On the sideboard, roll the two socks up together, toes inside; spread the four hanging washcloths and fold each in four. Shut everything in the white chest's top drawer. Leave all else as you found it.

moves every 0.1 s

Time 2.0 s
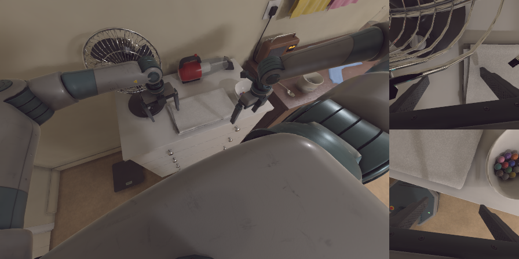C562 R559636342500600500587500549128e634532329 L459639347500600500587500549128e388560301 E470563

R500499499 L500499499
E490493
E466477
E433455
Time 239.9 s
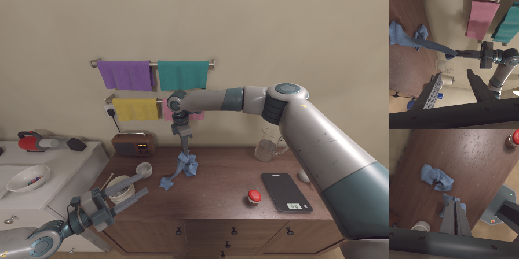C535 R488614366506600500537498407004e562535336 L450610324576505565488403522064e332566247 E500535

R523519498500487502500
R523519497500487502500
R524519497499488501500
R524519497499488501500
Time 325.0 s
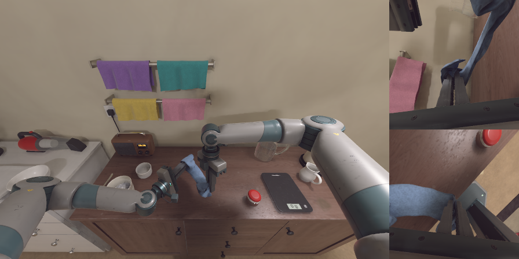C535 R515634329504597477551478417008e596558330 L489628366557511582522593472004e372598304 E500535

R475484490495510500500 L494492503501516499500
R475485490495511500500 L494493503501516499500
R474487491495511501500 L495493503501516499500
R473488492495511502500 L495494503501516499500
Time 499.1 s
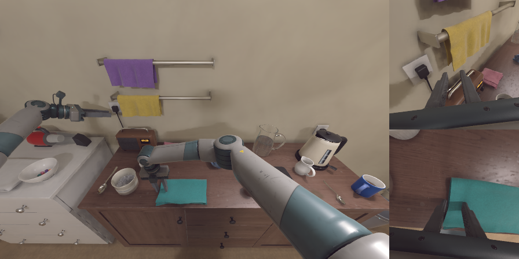C535 R454666348509600500600491499038e529578331 L374588421563542565572500431030e352569294 E500535

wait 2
R501500499
R501501499
R501502498
R501502499
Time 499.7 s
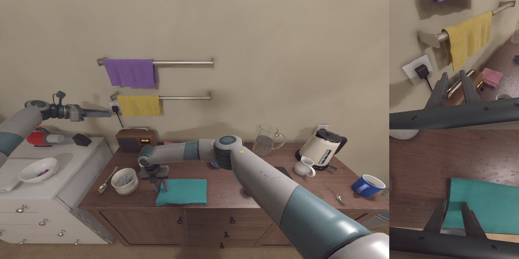C535 R454667348509600500600491499038e529578331 L374588421563542565572500431030e352569294 E500535

R501502499
R501502499
R501502499
R501502499
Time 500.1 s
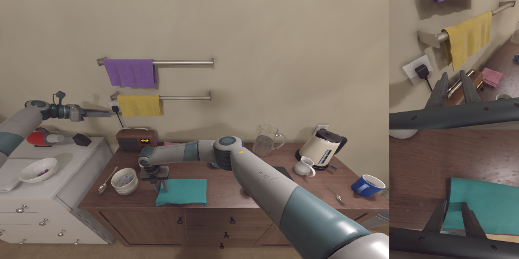C535 R454668348509600500600491499038e529579331 L374588421563542565572500431030e352569294 E500535

R501502499
hold
hold
R502501499
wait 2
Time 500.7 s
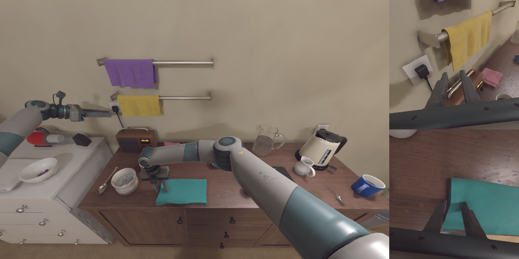C535 R454668348509600500600491499038e529579331 L374588421563542565572500431030e352569295 E500535

R501501499500500500497
hold
R501501498500500500497
hold
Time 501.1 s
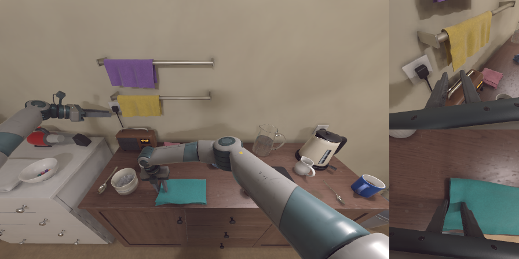C535 R454668348510600500600490499033e529579331 L374588421563542565572500431030e352569295 E500535

R501502499500500501497
hold
R501501499500500501497
hold
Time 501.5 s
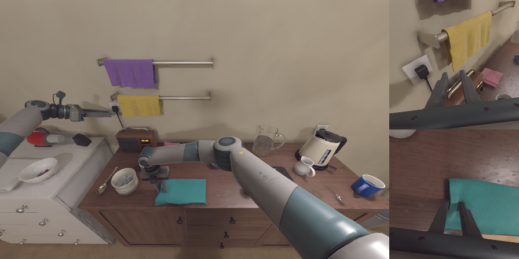C535 R454668348510600500600490499027e529579331 L374588422563542566572500431030e352569295 E500535

R500502498500500501497
hold
R500501498500500501497
hold
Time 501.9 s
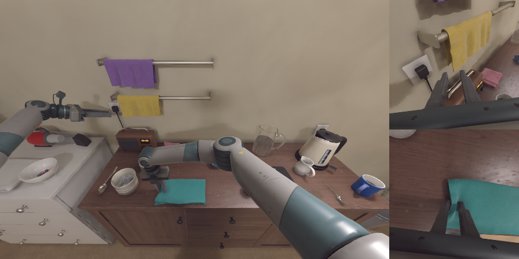C535 R454668348509600500600491499022e529579331 L374588422563542565572500431030e352569295 E500535

R500501498500500500497
hold
R500502498500500501497
R501502499500500501500
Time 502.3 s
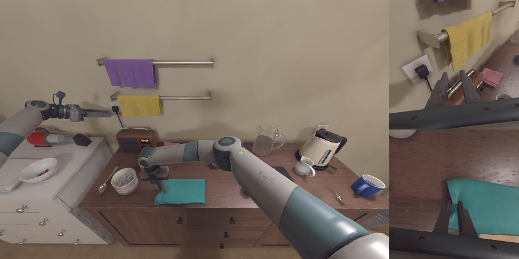C535 R454668348510600500600490498018e529579331 L374588421563542565572500431030e352569295 E500535

R501501499500500501497
hold
R500502498500500501497
hold
hold
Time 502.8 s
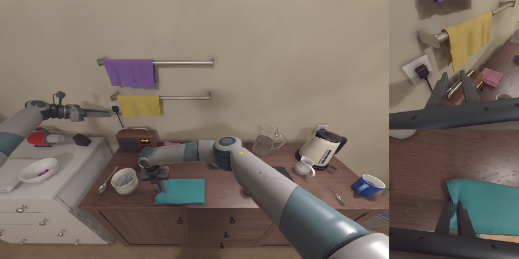C535 R454668348509600500600491498014e529579331 L374588421563542565572500431030e352569295 E500535

hold
R500501498500500500496
R500501498500500500504
R501501498500500501504
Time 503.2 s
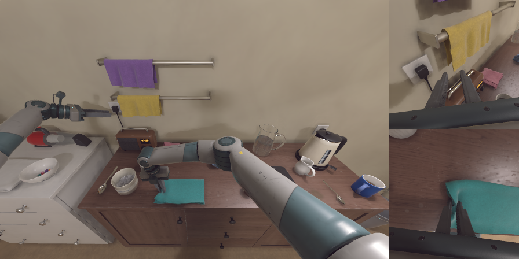C535 R454668348510600500599490498011e529579331 L374588421563542565572500431030e352569295 E500535

R501501499500500501500
R501501499500500501504
hold
hold
R503497499500500501500
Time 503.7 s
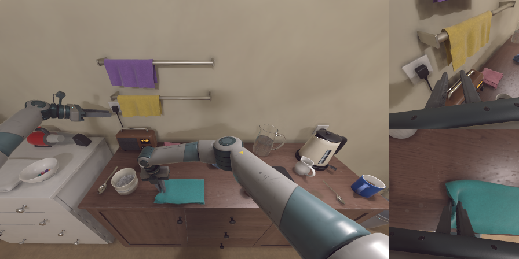C535 R454668348509600500600491499011e529579331 L374588421563542565572500431030e352569295 E500535

R506493498500500502500
R510488498500500503500
R513484498500500504500
R516481499499500504500
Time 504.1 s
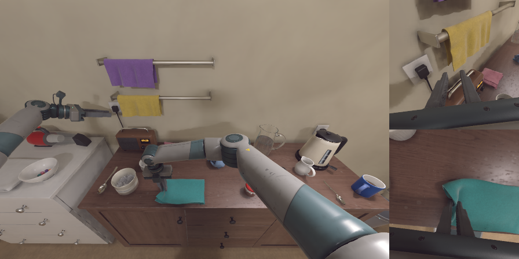C535 R458664347505600501600495499010e535577332 L374588421563542565572500431030e352569294 E500535

R517481499499499504500
R517483499499500504500
R517483499500500505500
R518483499500500505500
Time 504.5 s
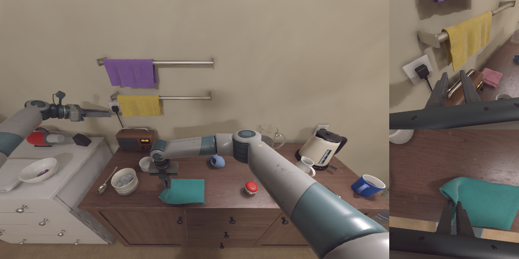C535 R464658347500600500600500499010e545575335 L374588421563542565572500431030e352569294 E500535

R519484499500500505500
R520486498500500506500
R520488498499500507500e533495502
R521490499499500508500e537498500
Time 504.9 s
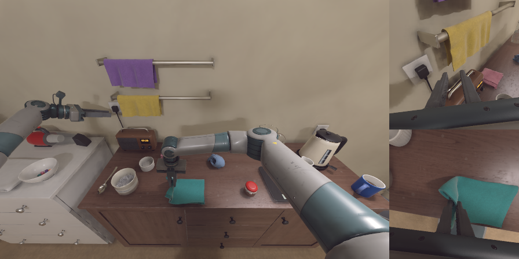C535 R470653347492600500600508499010e558573336 L374588421563542565572500431030e352569294 E500535

R521490499500500509500
R521491499500500509500
R521491499500500509500
R522493499500500509500
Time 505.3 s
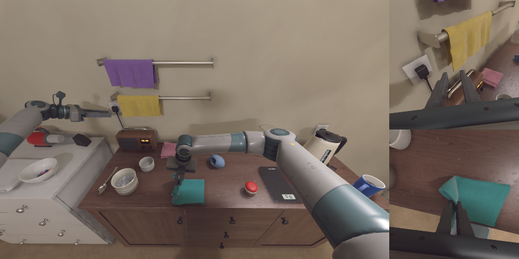C535 R478650347481598501598519499010e572573335 L374588421563542565572500431030e352569294 E500535

R522495499500500510500
R522498499500500510500
R522500499499500510500
R522503498499500510500
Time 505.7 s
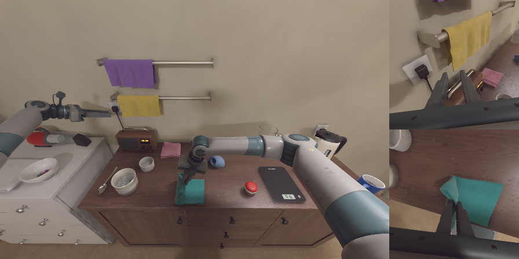C535 R485650347469595500595531499010e588576330 L373588421563542565572500431030e352569294 E500535

R522503498500500510500
R521504499500500510500
R521505499500500510500
R521507499500500509500
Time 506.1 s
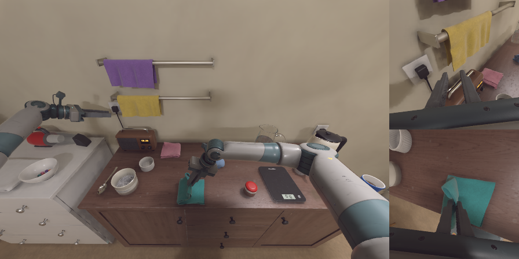C535 R493652347457591500591543499010e601581324 L373588421563542565572500431030e351569294 E500535

R521509499500500508500e528509483
R520511499500500507500
R520512499500500506500
R519512499500500506500
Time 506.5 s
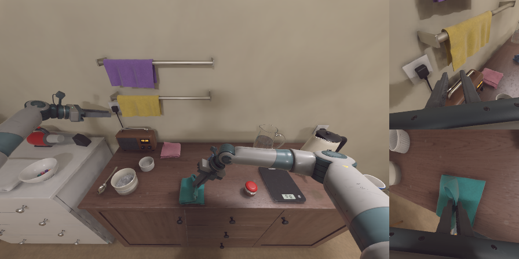C535 R500655347450587500587550499010e611584317 L373588421563542565572500431030e351569294 E500535

R519512499500500506500
R519513499500500506500
R518514499500500505500
R514512499500500504500
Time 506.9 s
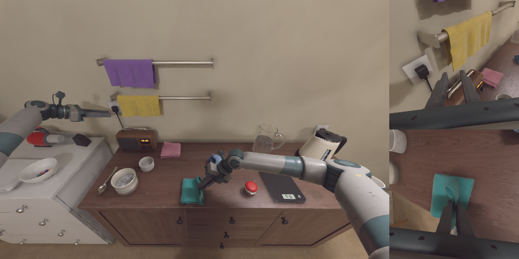C535 R506661347444583500583556499010e619588311 L373588421563542565572500431030e351569295 E500535

R510509499500500503500
R506505499
hold
hold
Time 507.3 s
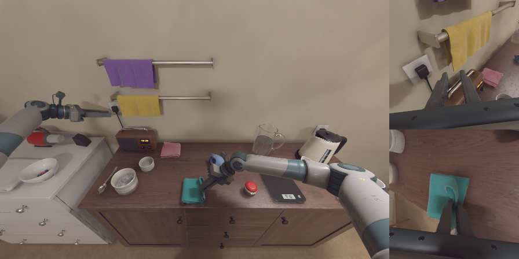C535 R508663347442582500582558499010e621590308 L373588421563542565572500431030e351569295 E500535

R501499499
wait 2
R498498499
R495497499
hold
R498498499
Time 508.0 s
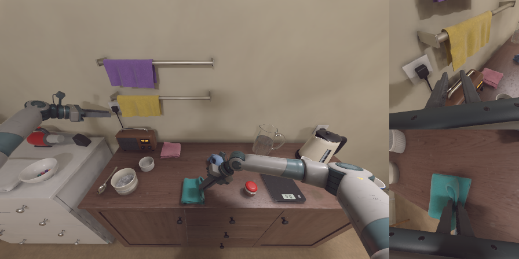C535 R506662347443582500582557499010e620590309 L373588421563542565572500431030e351569295 E500535

hold
hold
R500498499500500500526
R500497499
hold
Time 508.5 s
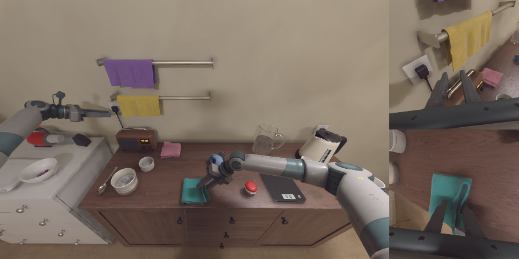C535 R506662347443582500582557499036e620590309 L373588421563542565572500431030e351569295 E500535

R501498499
hold
hold
R506498499
R512495499501500498500
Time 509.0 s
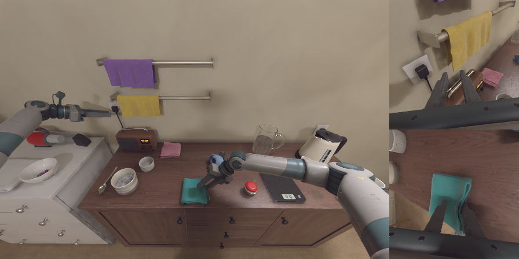C535 R507661347443582500582557499036e620589309 L373588421563542565572500431030e351569295 E500535

R519491499501500496500
R521487499500500493500
R520482499500500490500
R515479499500500487500
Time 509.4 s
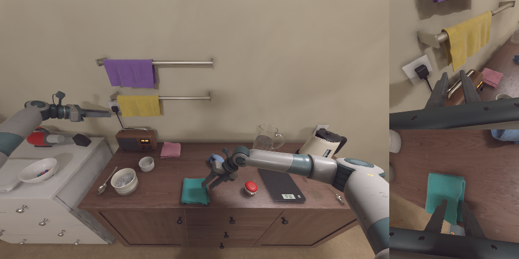C535 R514656347451587501587549499036e623585309 L373588421563542566572500431030e351569295 E500535

R506480499500500485500e484473522
R497484499500500484500
R489488499500500484500
R485492499500500484500
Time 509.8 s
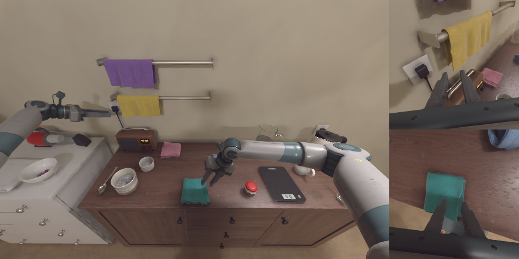C535 R512651347468595501595532499036e615576317 L373588421563542566572500431030e351569295 E500535

R482493499500500484500
R481495499501500484500
R479498498503500486500
R478502498506500488500
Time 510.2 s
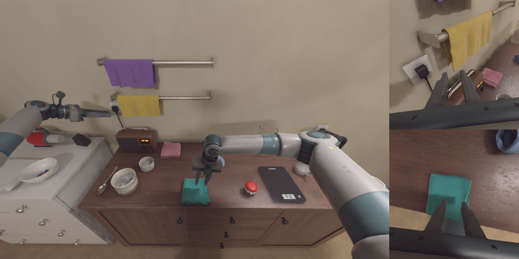C535 R505650347487599502599513499036e599571327 L373588421563542565572500431030e352569294 E500535

R478506496508501490500
R479508496509501491500
R482507497508501493500
R487505497506500495500
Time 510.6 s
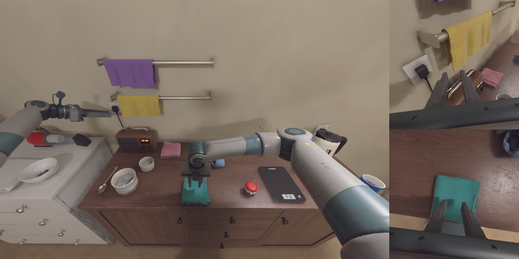C535 R498653346498599512600502499036e584571333 L373588421563542565572500431030e352569294 E500535

R493502498504500497500
hold
hold
hold
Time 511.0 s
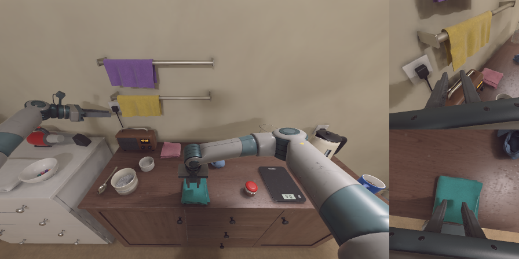C535 R496653346500599514600500499036e580571333 L374588421563542565572500431030e351569294 E500535

hold
R502502500503500500533
R504506500506500500500
R506511501510500500500e500505499
R507514501512500500500
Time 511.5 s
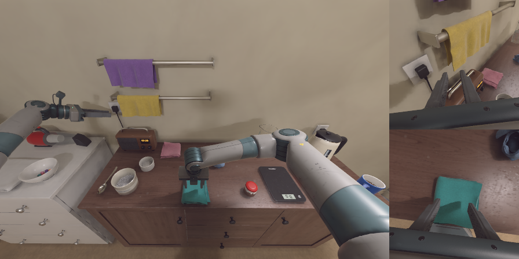C535 R497655346500598521600500499069e581572333 L374588421563542565572500431030e352569294 E500535

R506516502510500500500
R504517503507500500500
R502515503
R501512502
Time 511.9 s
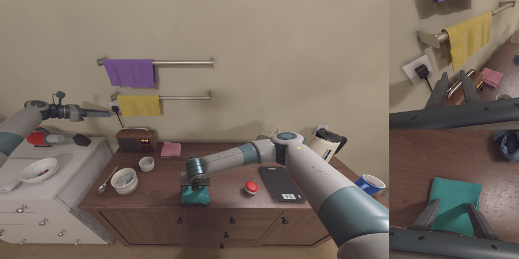C535 R499662347500595530600500499069e581576332 L373588421563542565572500431030e352569294 E500535

R501506501
hold
hold
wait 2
R501500499
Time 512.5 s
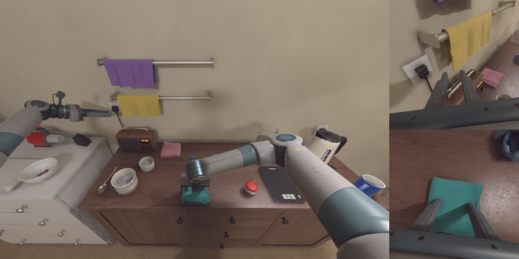C535 R499663348500595530600500499069e581578332 L373588421563542565572500431030e352569294 E500535

R501501499
hold
R501501499
R501501499
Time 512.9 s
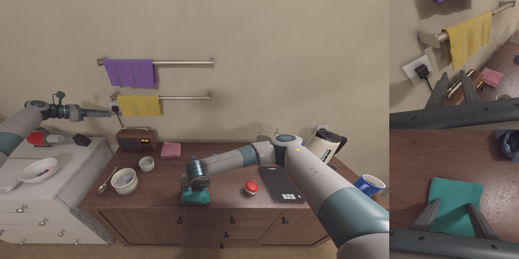C535 R499664348500595530600500499069e581578332 L373588421563542565572500431030e352569294 E500535

R501502499
hold
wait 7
R501501500
hold
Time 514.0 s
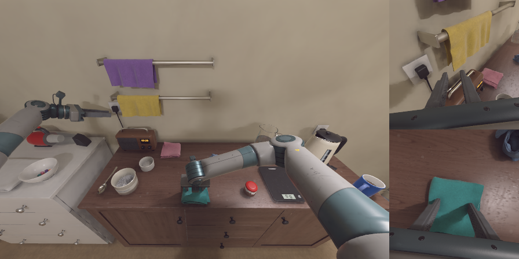C535 R499664348500595530600500499069e581578332 L374588421563542565572500431030e352569295 E500535

hold
R501500499
hold
hold
hold
R501501499
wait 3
R500500502
R499500508
R497501516501500500500
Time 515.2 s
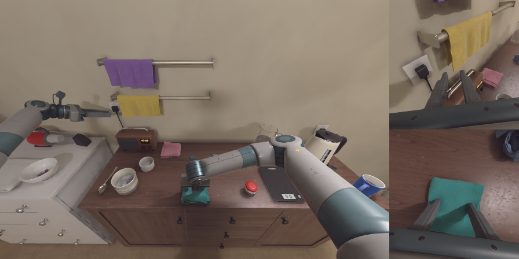C535 R499665349500595530600500499069e581579332 L373588421563542566572500431030e352569295 E500535

R496501524
R495500529502500500500
R495500531
R495500531
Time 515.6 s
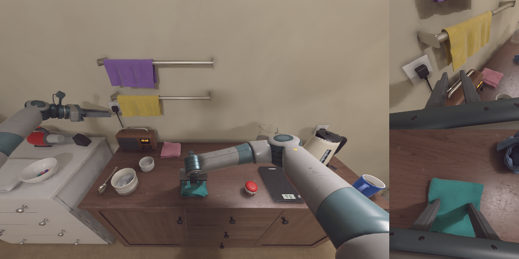C535 R497665358500595531600500499069e578578333 L373588422563542566572500431030e352569295 E500535

R495500531501500500500
R495500531502500500500
R496500531
R498500531502500500500
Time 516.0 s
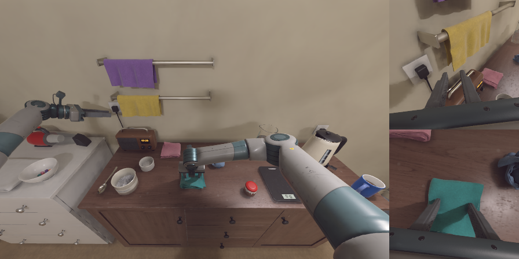C535 R495665369501595532600500499069e575578333 L374588421563542566572500431030e352569295 E500535

R500500531503500500500
R501500532
R500500532503500500500
R500501532
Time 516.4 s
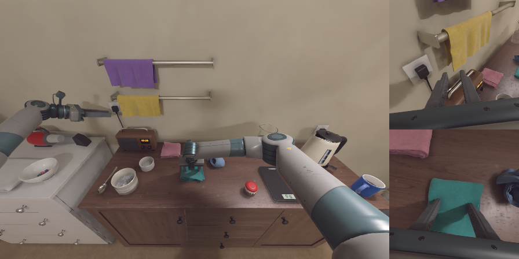C535 R495665381501594534600499499069e572578334 L374588421563542566572500431030e352569295 E500535

R500501531502500501500
R501500531503500501500
R501500531
R501500532
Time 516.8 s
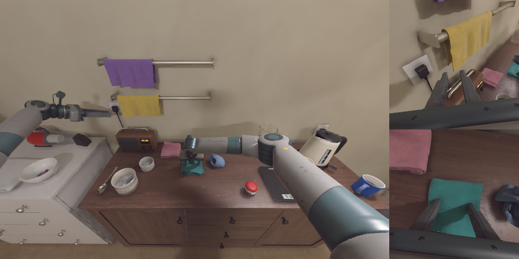C535 R495665391500593536600500499069e569578334 L374588421563542566572500431030e352569295 E500535

R501501532502500500500
R502501532
R501500531502500500500
R502500532502500500500
